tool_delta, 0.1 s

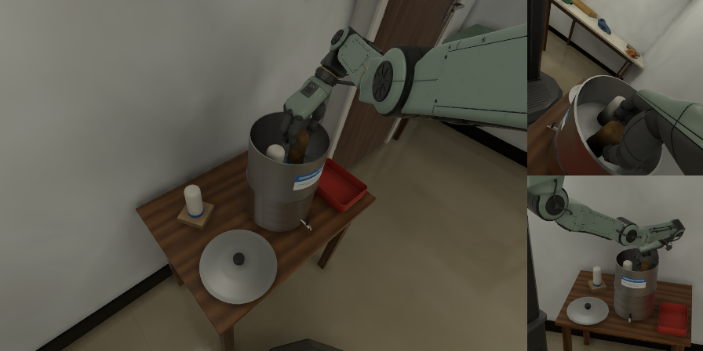R 144 518 621, 0 100 0, -81 0 -58, 40, tips 19 27 148, 31 87 149, 8 86 149, -14 51 68. Base. Camera 1434, 5 74 67, 100 -7 0

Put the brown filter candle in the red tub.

R499499499500500500486t503537487i498480495m500483494r500500500 B500500500
